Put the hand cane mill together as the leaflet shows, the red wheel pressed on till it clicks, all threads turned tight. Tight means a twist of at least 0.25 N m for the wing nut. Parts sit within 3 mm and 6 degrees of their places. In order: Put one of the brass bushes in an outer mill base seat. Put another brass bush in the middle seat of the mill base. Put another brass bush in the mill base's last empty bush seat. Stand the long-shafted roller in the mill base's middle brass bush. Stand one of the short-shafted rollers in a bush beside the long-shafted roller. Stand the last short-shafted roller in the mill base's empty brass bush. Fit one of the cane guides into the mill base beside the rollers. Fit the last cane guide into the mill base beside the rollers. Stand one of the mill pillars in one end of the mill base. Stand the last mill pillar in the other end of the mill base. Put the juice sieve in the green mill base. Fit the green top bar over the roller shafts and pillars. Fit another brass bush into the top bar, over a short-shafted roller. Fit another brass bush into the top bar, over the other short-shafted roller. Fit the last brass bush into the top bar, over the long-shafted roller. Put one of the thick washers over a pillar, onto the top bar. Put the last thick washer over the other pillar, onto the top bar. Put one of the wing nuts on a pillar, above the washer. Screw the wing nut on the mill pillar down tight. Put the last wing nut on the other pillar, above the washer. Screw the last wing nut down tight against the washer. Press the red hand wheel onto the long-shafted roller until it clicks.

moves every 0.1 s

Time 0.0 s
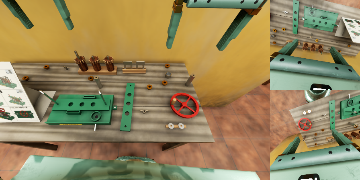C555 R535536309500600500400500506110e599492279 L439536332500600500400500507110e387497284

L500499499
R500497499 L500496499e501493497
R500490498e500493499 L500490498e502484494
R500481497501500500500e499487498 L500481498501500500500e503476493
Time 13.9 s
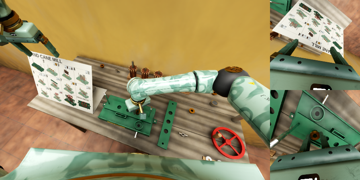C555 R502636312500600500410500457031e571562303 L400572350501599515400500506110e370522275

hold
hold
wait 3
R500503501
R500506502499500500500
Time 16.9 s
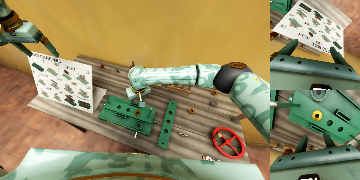C555 R502630329498600509407501464052e571559304 L400572350501599515400500506110e370522275

R500487553510507503500
R500490554510507503500
R500496553510508503500
R500504552511508503500
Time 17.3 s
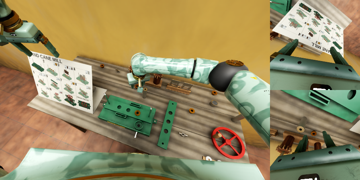C555 R502626352495597524403501475052e567558305 L400572350501599515400500506110e370522275

R500518545510506503500
R500530537508505503500
R500534522505503502500
R500531509503501501500
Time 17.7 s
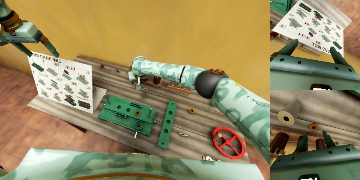C555 R503638366494594532402500481052e559565303 L400572350501599515400500506110e370522275

R500524502
R500515500
R500508500
R500504499
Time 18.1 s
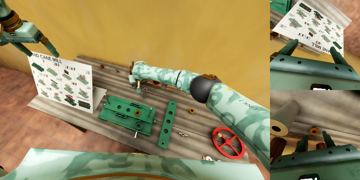C555 R503644366494594533402500481052e556569301 L400572350501599515400500506110e370522275

hold
R500500499
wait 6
R500499499
hold
hold
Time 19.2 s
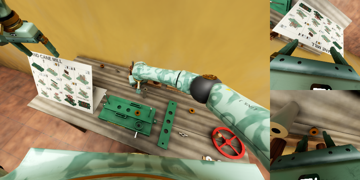C555 R502644366494594534402500481052e556569301 L400572350501599515400500506110e370522275

hold
R501505503500501500494
R501510506
R500511504
